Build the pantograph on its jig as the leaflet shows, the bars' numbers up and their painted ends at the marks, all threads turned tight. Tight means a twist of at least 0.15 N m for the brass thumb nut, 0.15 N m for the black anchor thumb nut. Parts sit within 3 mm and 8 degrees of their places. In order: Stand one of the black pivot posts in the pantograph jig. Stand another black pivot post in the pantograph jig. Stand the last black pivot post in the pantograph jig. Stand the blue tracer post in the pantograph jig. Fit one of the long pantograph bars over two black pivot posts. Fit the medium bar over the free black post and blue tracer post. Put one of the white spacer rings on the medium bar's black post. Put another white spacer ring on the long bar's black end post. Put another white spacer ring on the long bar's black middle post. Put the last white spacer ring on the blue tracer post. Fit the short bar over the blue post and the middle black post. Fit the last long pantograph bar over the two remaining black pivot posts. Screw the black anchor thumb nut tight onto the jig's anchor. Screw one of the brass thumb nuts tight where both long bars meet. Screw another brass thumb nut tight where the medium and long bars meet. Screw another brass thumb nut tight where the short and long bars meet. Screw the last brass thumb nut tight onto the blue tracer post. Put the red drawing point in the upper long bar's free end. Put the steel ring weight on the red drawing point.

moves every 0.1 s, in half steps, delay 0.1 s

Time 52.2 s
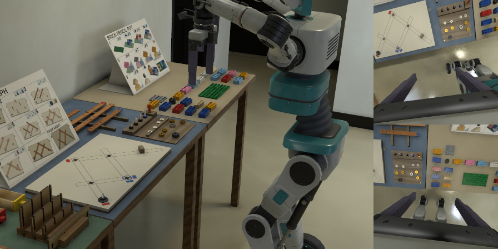C523 R522662835500600500543500590128e576610886 L514660727500600500543500590128e565603673

hold
B500500501
B500500505
B500500511
B500500516
B500500521
B500500526
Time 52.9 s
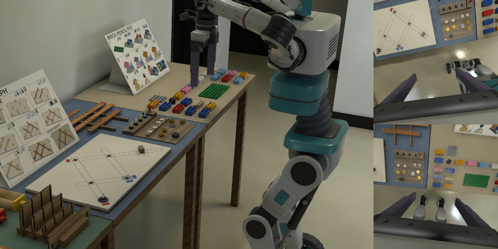C523 R521662833500600500541500591128e573610884 L516660724500600500541500591128e568603671

L501500498 B500500531
B500500535
R499500497 B500500540
B500500545
B500500549
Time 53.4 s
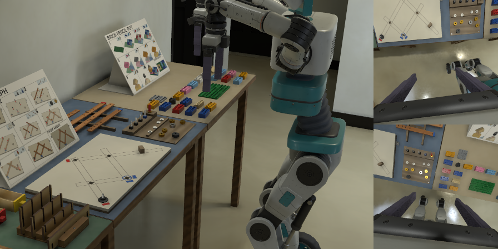C523 R516662820500600500529500596128e562610877 L524660711500600500529500596128e583603665

B500500553
B500500558
B500500562
L501500498 B500500565
B500500568
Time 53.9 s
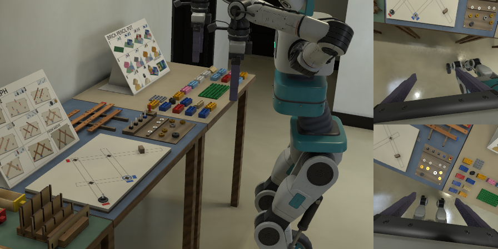C523 R511662797500600500509500600128e544610863 L542660692500600500508500600128e609603660

B500500571
B500500573
B500500576
R501500499 B500500579
B500500581
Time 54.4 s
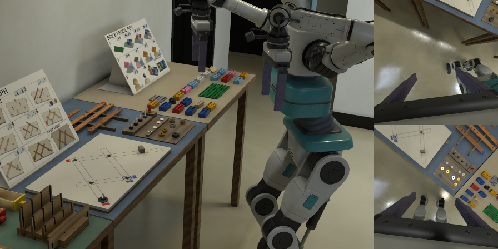C523 R513662767500600500481500598128e526610839 L571660674500600500481500598128e645604661

B500500582
B500500583
B500500584
L503500501 B500500585
B500500586
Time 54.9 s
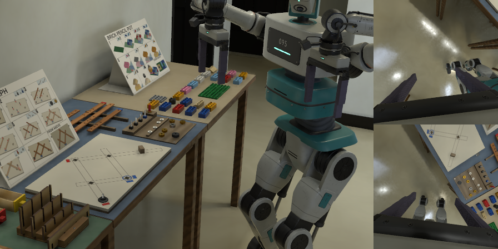C523 R525662734500600500451500587128e515610806 L609660664499600500451500587128e683604675

B500500586
L500500500 B500500585
B500500584
B500500584
B500500583
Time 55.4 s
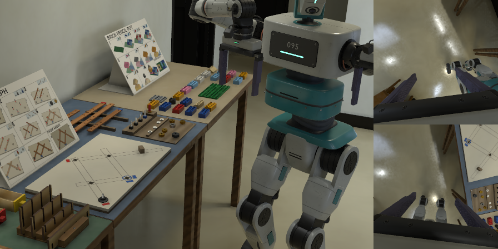C523 R547662705500600500426500567128e514610771 L649660667499600500426500567128e715604701

B500500581
B500500579
B500500577
B500500575
B500500572
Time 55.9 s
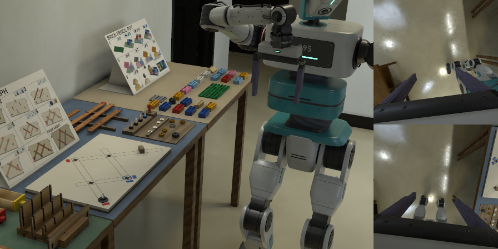C523 R575662687500600500409500541128e524610739 L684660681500600500409500541128e737604733

B500500569
B500500565
L498500499 B500500562
R498500499 B500500559
B500500555
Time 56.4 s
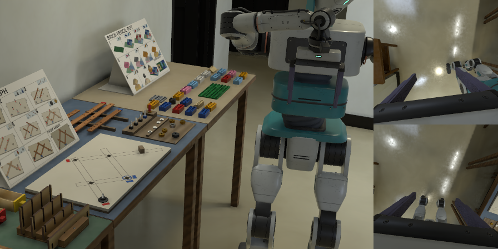C523 R603662678500600500401500517128e540610716 L709660701500600500401500517128e747604765

B500500550
B500500546
B500500542
B500500537
B500500532
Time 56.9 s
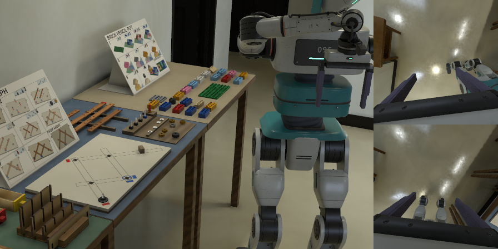C523 R625662677500600500400500496128e557610700 L725660720500600500400500496128e749603792

R499500501 B500500527
B500500522
L499500499 B500500517
R499500499 B500500512
B500500507
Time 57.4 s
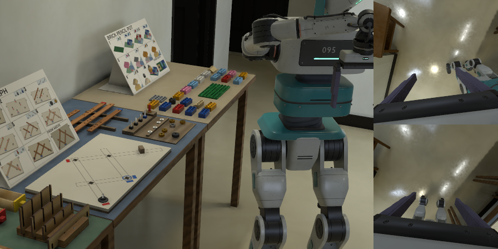C523 R634662678500600500401500488128e563610696 L730660729500600500401500488128e748603801

B501500501
B504500495
B508500488
L500500497 B513500481
B519500474
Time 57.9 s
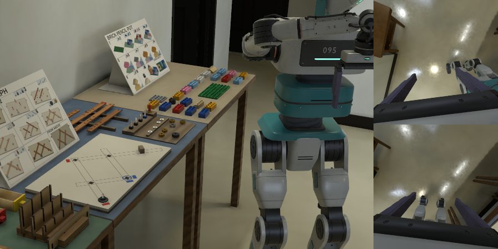C523 R633661676500600500401500489128e562610694 L730660727500600500401500488128e748603799

R499500499 B524499467
B528499460
L497500497 B532498454
R499500499 B536498448
B540498443
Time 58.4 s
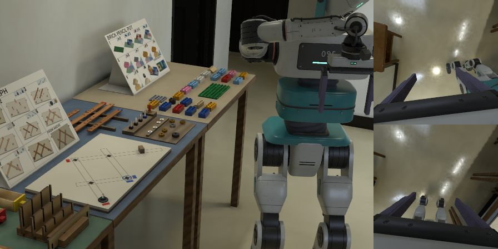C523 R619661662500600500400500502128e551610690 L721660699500600500400500502128e749603768

B543498438
B546497434
L498500499 B549497429
R497500501 B552496426
B554496423
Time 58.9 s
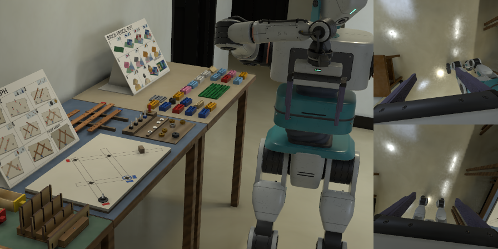C523 R589661642500600500403500526128e530610685 L697660653500600500403500526128e741603713

B556496420
B557496418
B557496417
B558495417
B558495417
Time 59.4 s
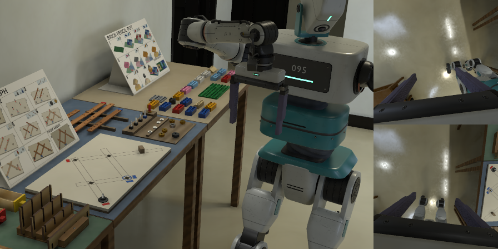C523 R546661627500600500416500554128e503610687 L652660605500600500416500554128e713603649

B558496417
B557496418
B555496420
B553496423
B552496426
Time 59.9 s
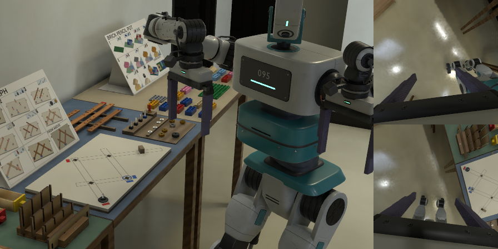C523 R499662627500600500437500577128e477610697 L594660573500600500437500577128e664603596

B550497430
B546497434
B543498438
B540498443
B536498448
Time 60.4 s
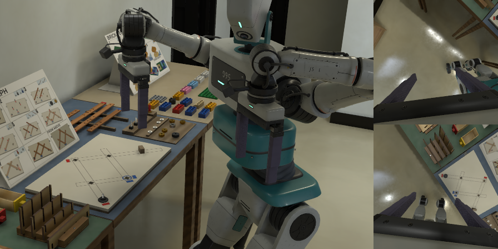C523 R462661638500600500459500591128e458610712 L539660561500600500459500591128e613603565

B531498454
B527499461
L503500501 B523500467
R501500497 B518500474
L502500499 B513500481
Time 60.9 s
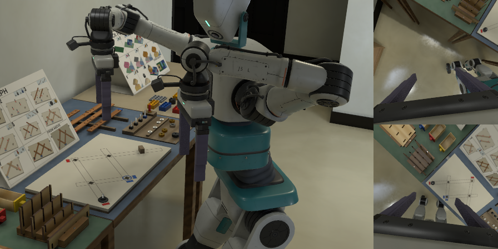C523 R440661650500600500475500597128e449610723 L503660562500600500475500597128e577603553

B509500488
R504500499 L504498499
R502500499
hold
hold
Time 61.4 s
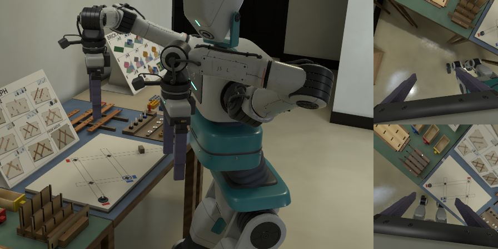C523 R435662653500600500479500598128e447610726 L495660562500600500479500598128e569603551

hold
E499500
E487500
E463501
E431502
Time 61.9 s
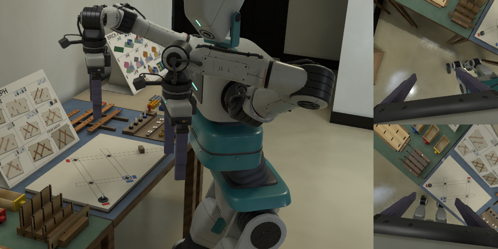C523 R435662653500600500479500598128e447610726 L495660562500600500479500598128e569603551

E399503
E373504
E355505
E348505
E351505
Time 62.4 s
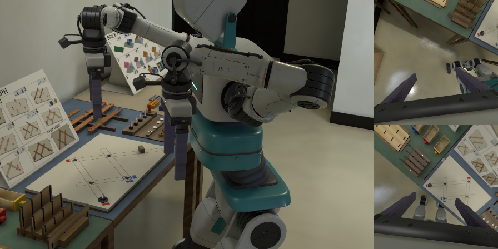C523 R435662653500600500479500598128e447610726 L495660562500600500479500598128e569603551

E364504
E387503
E418502
hold
hold
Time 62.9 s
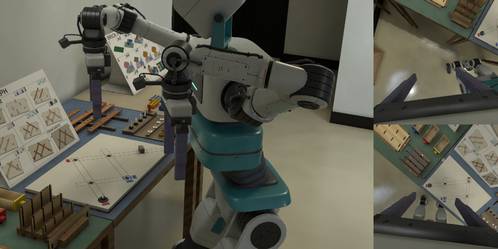C523 R435662653500600500479500598128e447610726 L495660562500600500479500598128e569603551

hold
hold
hold
hold
hold
R501506513500502500460
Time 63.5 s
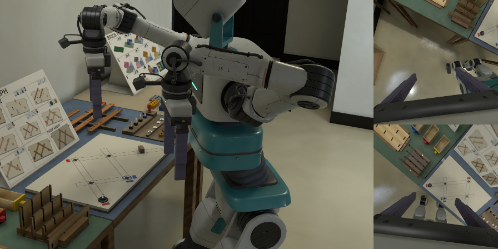C523 R435662653500600500479500598128e447610726 L495660562500600500479500598128e569603551

R503512529500504500460
R505522554500506500460
R509532579500510500500
R511540599500514500460
R512544612501514497460e512524612
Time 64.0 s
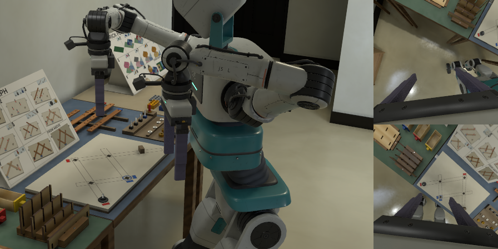C523 R437667667499600499485500599078e446613738 L495660562500600500479500598128e569603551

R513546618501514497460
R514548618501516497500
R514548618502516499500
R513548618502516499500
R513548618502516499500
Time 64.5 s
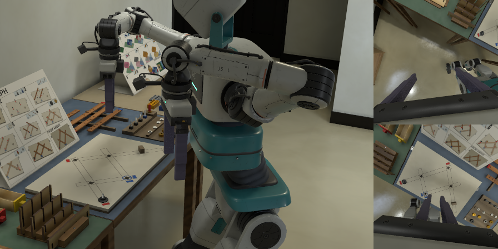C523 R440680699499600499499501600028e453622770 L495660562500600500479500598128e569603551

R513548618502514499500e574538595
R513548618502514499500e587534589
R512548616502516499500
R514546616502516499500
R514546618502516499500
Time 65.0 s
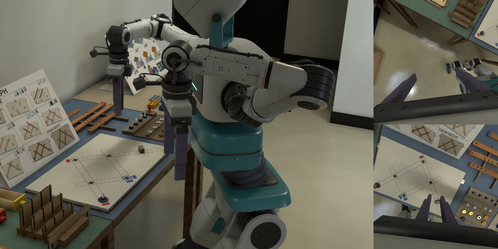C523 R444694731500600499514501599028e475633796 L495660562500600500479500598128e569603551

R513546618502514499500
R512548616502514499500
R512548616502516499500
R514548616502516499500
R513546609502514499500
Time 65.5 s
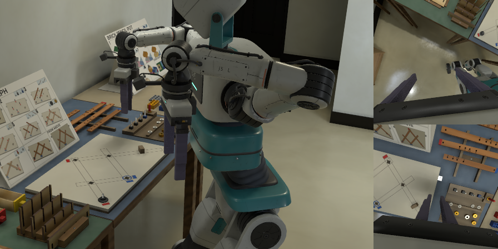C523 R447707763500600499528501596028e505642808 L495660562500600500479500598128e569603551

R510546598503512501500e562512502
R506548571503510501500e541514500
R502550542e520504500
R501540519500502500500
R501528508
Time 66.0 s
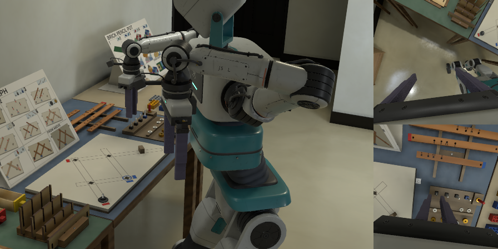C523 R449720783500600500536500593028e519644810 L495660562500600500479500598128e569603551

R499512503
hold
hold
hold
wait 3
R499510498
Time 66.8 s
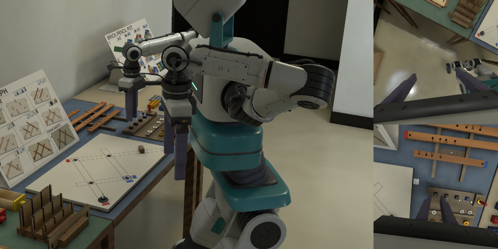C523 R449722784500600499536500593028e519644810 L495660562500600500479500598128e569603551

R497522497
R497534497
R497540499
R500532500
R500520500
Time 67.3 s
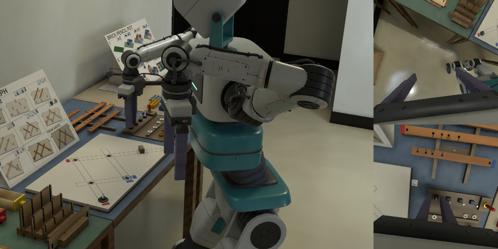C523 R449731783500600499536500593028e516643810 L495660562500600500479500598128e569603551

R500510500
hold
hold
R500500500501500502472
hold
hold
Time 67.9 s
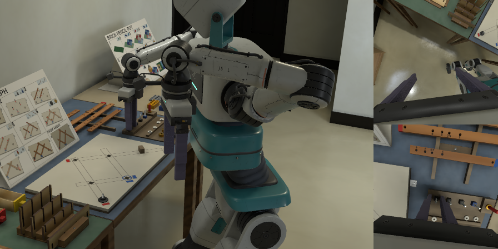C523 R449732783500600500536500593028e516643810 L495660562500600500479500598128e569603551

hold
hold
hold
hold
hold
R499486498
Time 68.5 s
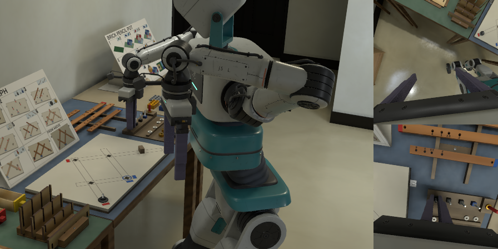C523 R449732783500600500537500593013e516643810 L495660562500600500479500598128e569603551

R499470498
R498448490
R495432478e502508499
R490438450
R483456423
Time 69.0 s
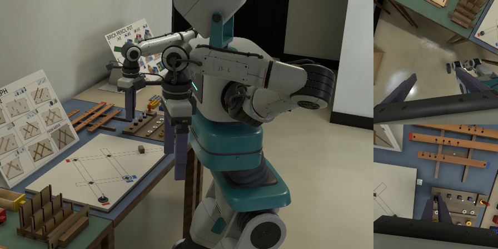C523 R448720780499600500537501593013e518643810 L495660562500600500479500598128e569603551

R477478399501500497500
R476494384
R475500378
R474500376
R473500379
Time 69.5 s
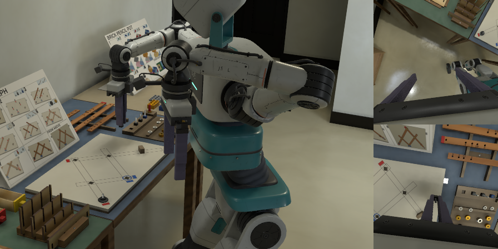C523 R442715750500600501536499593013e495641806 L495660562500600500479500598128e569603551

R475504383e393486441
R478516394e405488438
R482530414e427496446
R488546444
R493552473
